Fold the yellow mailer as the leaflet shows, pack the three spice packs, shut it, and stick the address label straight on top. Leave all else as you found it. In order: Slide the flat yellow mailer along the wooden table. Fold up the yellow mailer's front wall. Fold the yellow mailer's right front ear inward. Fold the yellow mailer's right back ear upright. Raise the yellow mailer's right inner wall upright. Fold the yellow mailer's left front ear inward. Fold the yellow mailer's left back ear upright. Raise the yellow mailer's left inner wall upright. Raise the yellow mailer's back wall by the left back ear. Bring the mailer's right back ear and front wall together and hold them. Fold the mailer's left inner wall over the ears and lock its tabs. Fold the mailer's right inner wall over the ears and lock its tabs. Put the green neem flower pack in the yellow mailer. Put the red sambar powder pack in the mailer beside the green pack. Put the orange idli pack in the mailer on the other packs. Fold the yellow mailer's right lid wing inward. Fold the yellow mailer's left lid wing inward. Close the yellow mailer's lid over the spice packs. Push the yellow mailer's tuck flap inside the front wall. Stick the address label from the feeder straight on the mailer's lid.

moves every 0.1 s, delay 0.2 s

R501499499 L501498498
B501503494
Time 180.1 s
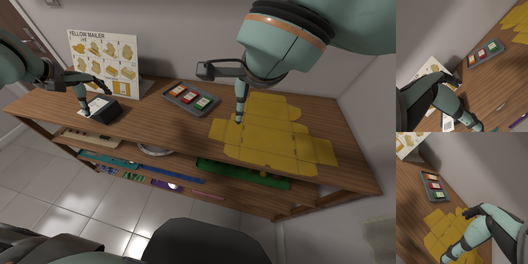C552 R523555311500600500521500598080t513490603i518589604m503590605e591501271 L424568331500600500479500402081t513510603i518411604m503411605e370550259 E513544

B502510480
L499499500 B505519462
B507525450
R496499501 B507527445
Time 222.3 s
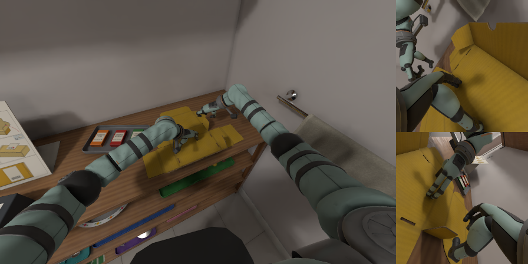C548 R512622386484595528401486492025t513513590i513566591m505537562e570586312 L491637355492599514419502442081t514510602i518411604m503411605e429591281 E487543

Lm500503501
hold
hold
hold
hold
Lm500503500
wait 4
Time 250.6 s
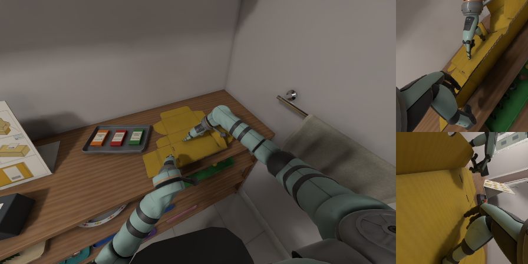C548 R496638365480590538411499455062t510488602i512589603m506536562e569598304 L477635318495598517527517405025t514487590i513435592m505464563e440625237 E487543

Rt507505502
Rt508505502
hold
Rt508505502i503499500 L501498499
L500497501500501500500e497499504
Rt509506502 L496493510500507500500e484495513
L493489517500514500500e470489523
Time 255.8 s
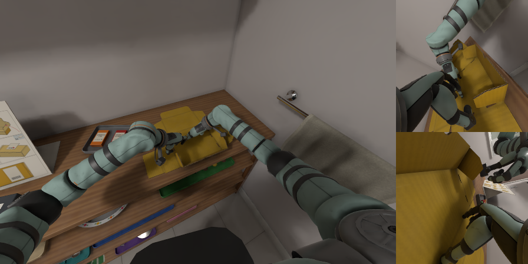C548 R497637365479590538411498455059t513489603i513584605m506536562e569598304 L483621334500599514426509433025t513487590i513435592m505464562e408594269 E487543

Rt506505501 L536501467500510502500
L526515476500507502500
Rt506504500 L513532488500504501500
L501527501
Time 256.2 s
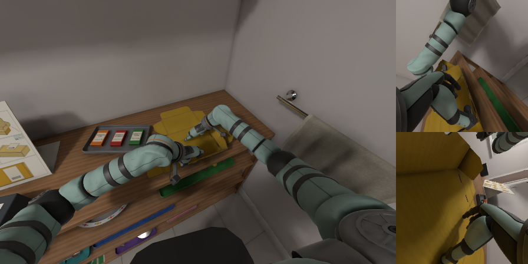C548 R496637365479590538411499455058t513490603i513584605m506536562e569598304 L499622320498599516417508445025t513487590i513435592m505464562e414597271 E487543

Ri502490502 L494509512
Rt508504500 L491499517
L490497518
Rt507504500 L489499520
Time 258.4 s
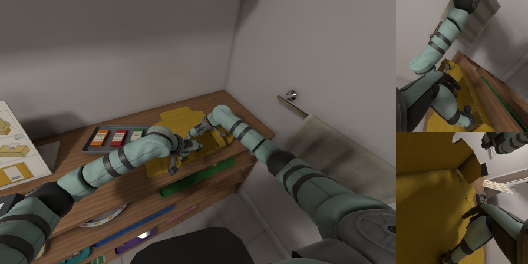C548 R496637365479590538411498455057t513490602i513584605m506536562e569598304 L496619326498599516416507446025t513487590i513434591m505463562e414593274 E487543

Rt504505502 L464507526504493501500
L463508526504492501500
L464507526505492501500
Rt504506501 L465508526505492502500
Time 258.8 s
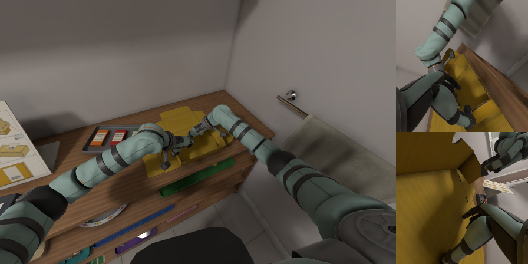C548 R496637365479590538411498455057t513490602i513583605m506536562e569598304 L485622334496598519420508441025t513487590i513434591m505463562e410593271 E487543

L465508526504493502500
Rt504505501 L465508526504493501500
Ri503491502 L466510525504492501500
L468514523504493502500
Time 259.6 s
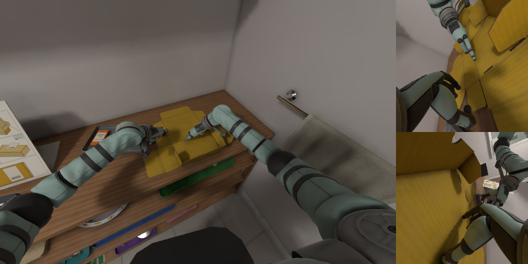C548 R497637365479590538411498455057t513490603i513583605m506536562e569598304 L456633356488595528434513426025t513487590i513434591m505463562e404594267 E487543

L502505500
L503502501
L504502502
Rt505504501 L506502503t502501501
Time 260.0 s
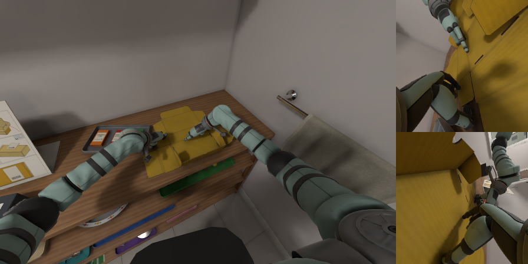C548 R497637365479590538411498455057t512490602i513583605m506536562e569598304 L455640357486595529435513426025t512486590i513434591m505463562e406597266 E487543

L506502503
L505502502t503501501
L504502501
Lt504500500
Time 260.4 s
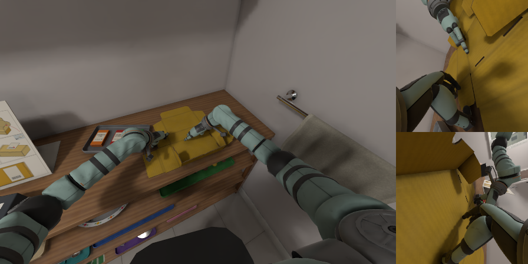C548 R497637365479590538411498455057t512490602i513583606m506536562e569598304 L456640358486595529434513426026t511487590i513434591m505463562e408597268 E487543

Rt504505501 L503502501t504499500
Lt505499500
hold
Ri503493501
Rt504504501 Lt505498500
Lt506498500
hold
Ri503492502 L504501501
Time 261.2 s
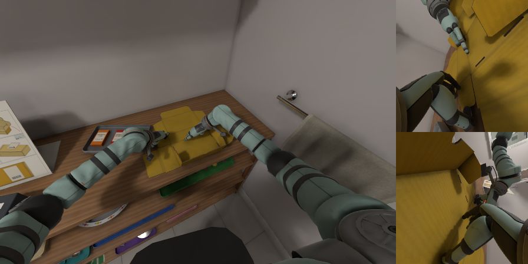C548 R497637365479590538411498455056t512491602i513582605m506536562e569598305 L457640358486595529434513426026t512488591i513434591m505463562e408596268 E487543

L504500501t506497500
Rt504503500 L505499501t506497500
L505496501t506497500
L506491501t506496499
L507486501
L508485501t505494498
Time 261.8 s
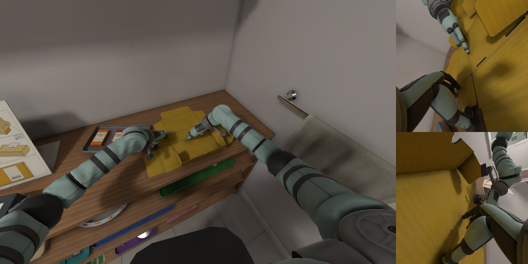C548 R497637365479590538411498455056t513490602i513582606m506536562e569598304 L457639358486595529434513426028t514489592i513434591m505463562e408596268 E487543

L510486502
L512487503t505494497
L513488504t505493497
Ri503495501 L513490505
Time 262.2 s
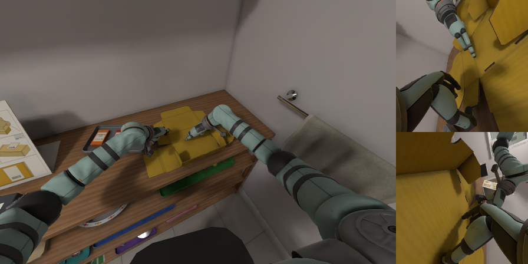C548 R497637365479590537411498455055t513491602i513581606m506536562e570598304 L458633359486595529434513426028t513489592i513434591m505463562e408594269 E487543

Ri503497501 L516492506t505495498
L519493508
Ri503499500 L523496510t506496499
Ri503500500 L524500511
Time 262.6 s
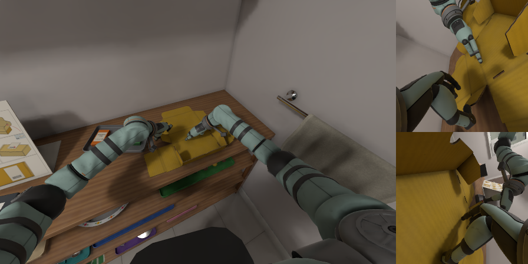C548 R497637366478590537411497455053t513491602i513578607m506536562e570598305 L462628361486595529434513426024t513486590i513434591m505463562e410592273 E487543

Ri504501500 L523505512t506500500
Ri504501500 L521510511t506503502
L518514509t504505503
Ri504500500 L517512509t501506503
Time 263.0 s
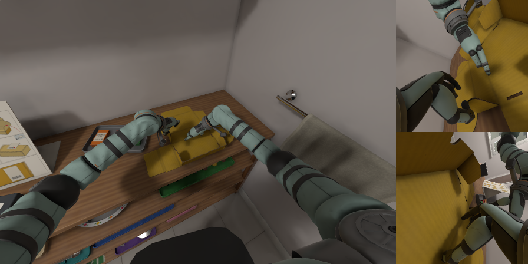C548 R496637365479590538411498455052t513493602i513579606m506536562e568598305 L471625366486595529434513426017t515479587i513434591m505463562e416590278 E487543

Rt504500500 L516509507t498504502
L515511506t497504501
L513514506t497503500
Ri503499501 L510516505t497502500
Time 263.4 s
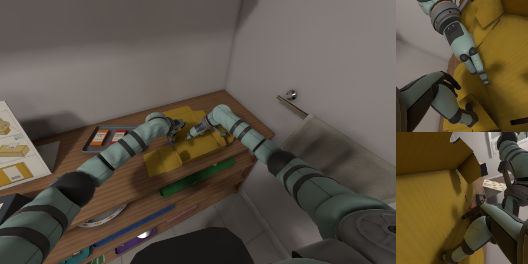C548 R497637365479590538410498455052t514493602i513580606m506536562e569598304 L478631369486595529435513426025t517486591i513434591m505463562e425591280 E487543

L507514503t498500500
Ri503498501
hold
Ri503499500 Lt501499500
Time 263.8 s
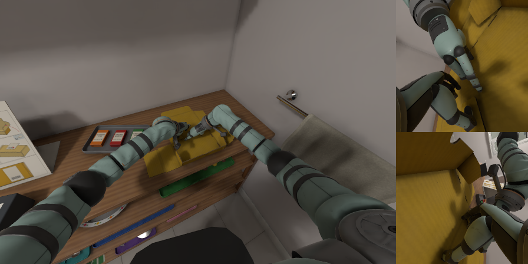C548 R496637365479590538411498455052t513493602i513580606m506536562e569598304 L482637370486595529434513426027t513488591i513434591m505463562e431591281 E487543

L497497500
Ri503500500 L493487498
L488480495t501499500
L482480492t501499500
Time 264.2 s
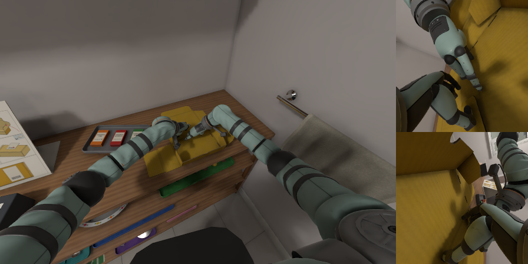C548 R496637365479590538411498455052t513493602i513580606m506536562e569598304 L481636370486595529435513426026t513487591i513434591m505463562e431591281 E487543

L479483490
Ri503499501 L478486490
Ri503498501 L479487490t499500500
L481485491
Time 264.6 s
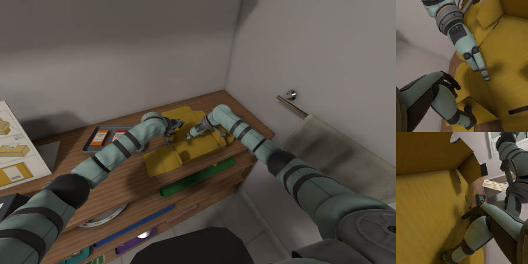C548 R497637365479590538411498455052t513493602i513580606m506536562e569598304 L474628366486595530435514426025t514487590i513434591m505463562e422591279 E487543

L486485494
L493492497
Ri503499500
hold
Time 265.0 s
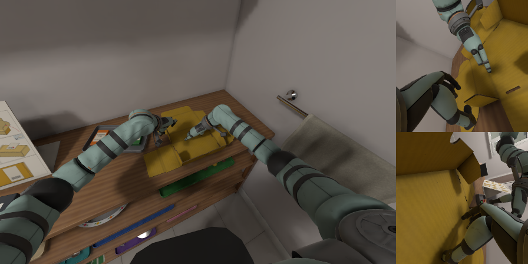C548 R497637365479590538411498455052t514493602i513580606m506536562e569598304 L467622363487595530435514426025t513487590i513434591m505463562e413590276 E487543

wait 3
Ri502499501 L500500501
Ri502498501
hold
hold
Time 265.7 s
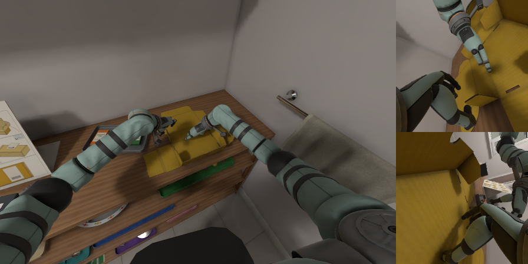C548 R497637365479590538411498455052t513493602i513580606m506536562e569598304 L467622363486595529435514426025t513487590i513434591m505463562e413590276 E487543

hold
hold
Ri503499500
hold
hold
hold
hold
Ri503498501
hold
Ri503497501
hold
hold
hold
hold
hold
hold
hold
hold
Ri503497501
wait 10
Ri503498501
hold
hold
Ri503499500
hold
Ri503500500
hold
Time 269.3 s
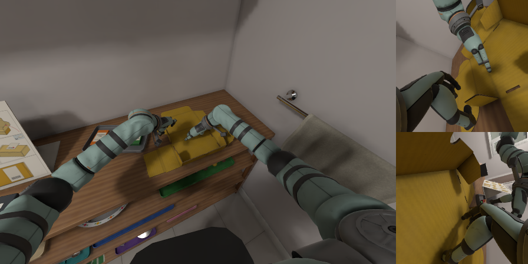C548 R496637365479590538411498455052t513493602i513580606m506536562e569598304 L467622363486595529435514426025t513487590i513434591m505463562e413590276 E487543

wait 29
L498499498499500499500
L485499484494502495500
L472500468490504492500
L468503461489504492500
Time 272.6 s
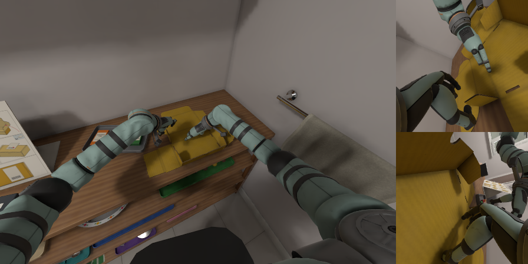C548 R497637365479590538411498455052t513493602i513580606m506536562e569598304 L466622362487595529435514426025t513487590i513434591m505463562e412590275 E487543

L469508459490503493500
L474515459493501495500
L480522460496499498500
L486532468497498500500
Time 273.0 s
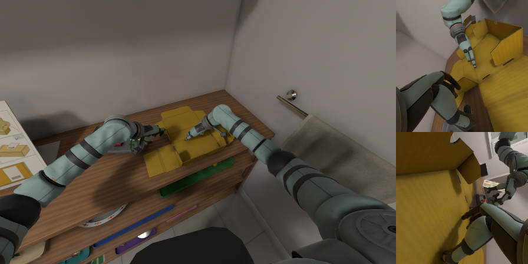C548 R497637365479590538411498455052t513493602i513580606m506536562e569598304 L454624346499599516432511427025t513487590i513434591m505463562e397591264 E487543

L491537478
L496528489
L500515497499500500500
L502505501
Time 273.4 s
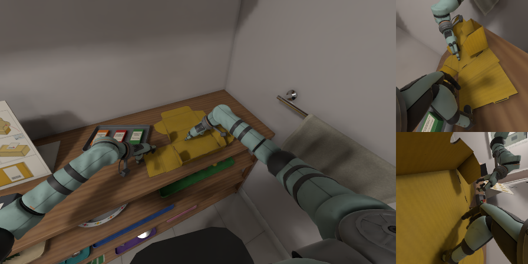C548 R497637365479590538411498455052t513493602i513580606m506536562e569598304 L448637332500599512434509426025t513487590i513434591m505463562e391597250 E487543

L503503502
L503503502
L504502502
L505502503
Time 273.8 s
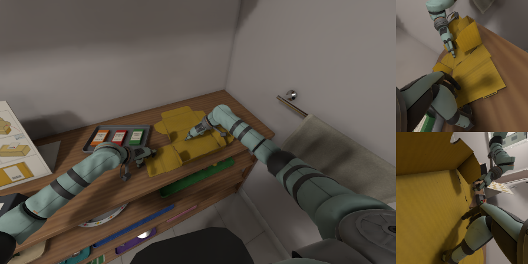C548 R497637365479590538411498455052t513493602i513580606m506536562e569598305 L448640332500599511434509426025t512487590i513435591m505463562e392598250 E487543

L504502503t502501501
L503502502
Ri503501500
hold
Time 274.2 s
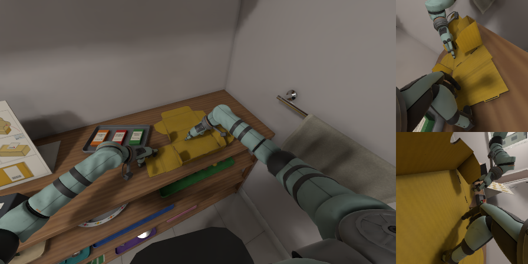C548 R497637365479590538411498455052t513493602i513580606m506536562e569598305 L449640332500599511434508426025t512487590i513435591m505463562e393598251 E487543

hold
Lt502499500
hold
Lt503499500i500499501
hold
L502501501
Ri503500500 L503500501t503498500
L503499501
L503497501
L503494501
L503490501
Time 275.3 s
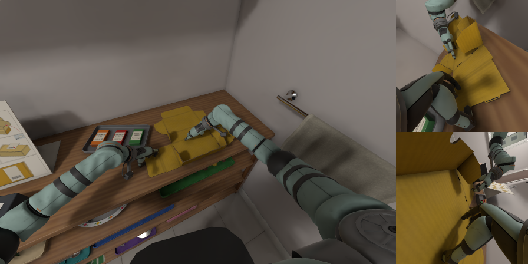C548 R497637365479590538411498455053t513493602i513580606m506536562e569598305 L450640332500599511434508426026t513488591i513434592m505463562e393598251 E487543

Ri503499501 L505486502t503497499i500501499
L507484503
Ri503498501 L510483504t503496499
L512484505t503495498
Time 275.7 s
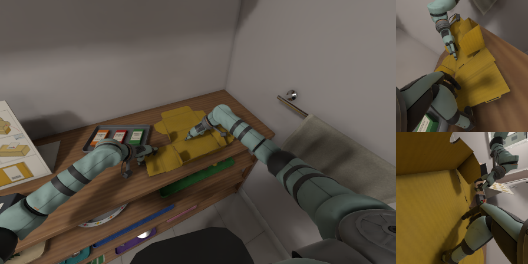C548 R497637365479590538411498455053t514493602i513580606m506536562e569598304 L450637332500599511434508426027t513489591i513434592m505463562e392597252 E487543

L513485506
L515487507t504494498
L517490508t504494498
L517492508
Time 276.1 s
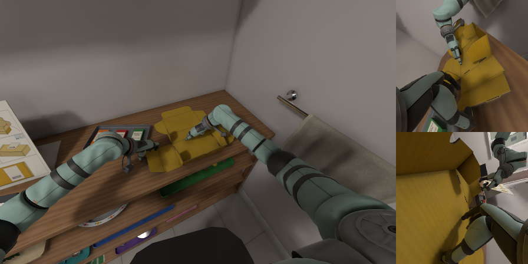C548 R497637365479590537411498455053t513492602i513579606m506536562e569598305 L453630334500599511434508426027t513489591i513435591m505463562e393594256 E487543

Ri503500500 L517494508
L517497508
L517498508t502499500
L517499508t500500501
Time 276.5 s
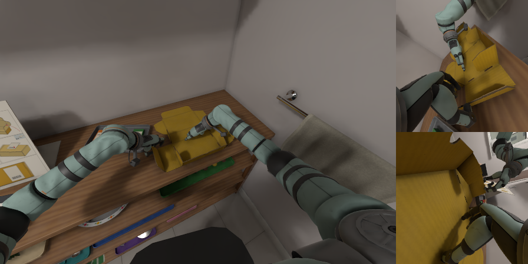C548 R497637365479590537411498455053t513492602i513579606m506536562e569598305 L459626337500599511434508426023t515484589i513435591m505463562e396593261 E487543

L516500508
Ri503498501 L512502506t499501500
L504506502t498500500
L498507499t498500500
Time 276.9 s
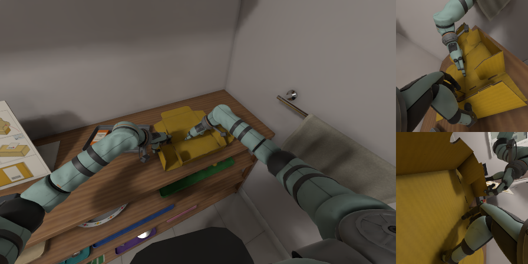C548 R497637365479590538411498455053t513493602i513580606m506536562e569598304 L466626340500599511434508426023t516485590i513435591m505463562e401593265 E487543

Ri503497501 L494505497t499501500
L494503497t499501500
L497501499
hold
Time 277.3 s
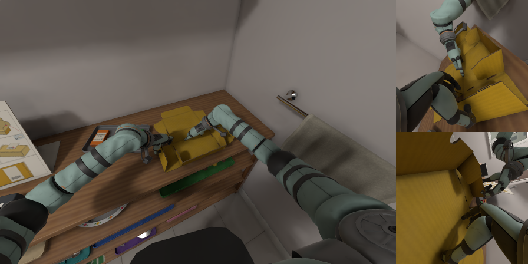C548 R497637365479590538411498455052t513493602i513580606m506536562e569598304 L466628340500599511434508426024t514486590i513435591m505463562e401595264 E487543

L500500501
Lt501500500
Ri502498500 Lt501500501
hold
Ri502499500 Lt502500500
Lt501500500
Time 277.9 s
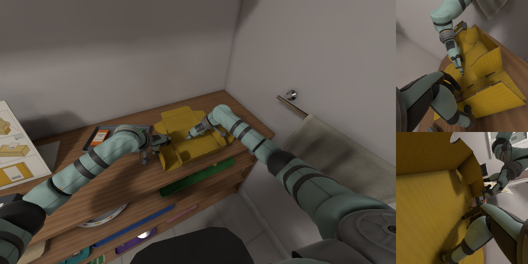C548 R497637365479590538411498455052t513493602i513579606m506536562e569598304 L465629340500599511434509426025t514487591i513435591m505463562e401595264 E487543

Ri503498501
hold
Ri503497501
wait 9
Lt501500499
hold
hold
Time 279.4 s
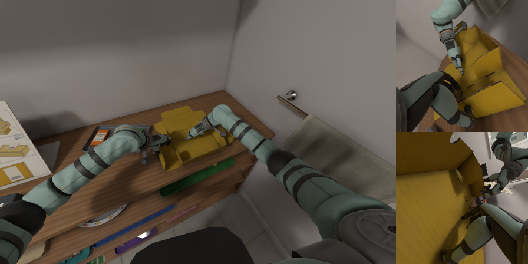C548 R497637365479590538411498455052t513493602i513579606m506536562e569598304 L465629339500599511434509426025t514487591i513435591m505463562e401595264 E487543

Ri503497501 Lt502500500
hold
hold
Lt502500500
hold
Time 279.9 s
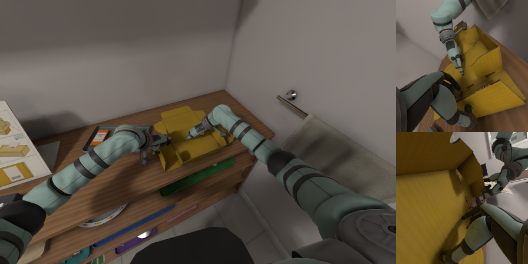C548 R497637365479590538411498455052t513493602i513579606m506536562e569598304 L465629339500599511434509426025t515487590i513435591m505463562e401595264 E487543

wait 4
Ri503498501 L499500498t499501500i500501500
L498500496t497501500i500505500
L497500496
Ri503499500 L497501496501501501500i500505500
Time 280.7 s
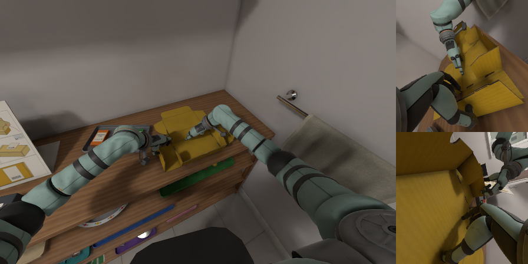C548 R497637365479590538411498455052t513493602i513579606m506536562e569598304 L464629339500599511434509426026t516488590i513435591m505463562e401595263 E487543

L497501496i500505500
Ri503500500 L497500496i501505500
L497500496i501505500
L497500496500501500500i501505500
